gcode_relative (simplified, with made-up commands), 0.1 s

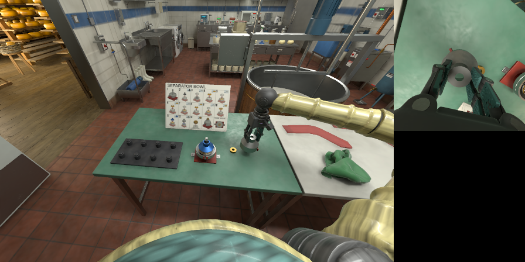R 564 -455 121, 0 0 -100, 15 99 0, 43. Head -16 42. Camera 130 -24 653, 71 -20 -68, -28 -96 0

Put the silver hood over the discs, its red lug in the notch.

G91 G1 X1.8 Y16.8 Z9.4 A-0.3 B-0.3 C-3.8 S34.1
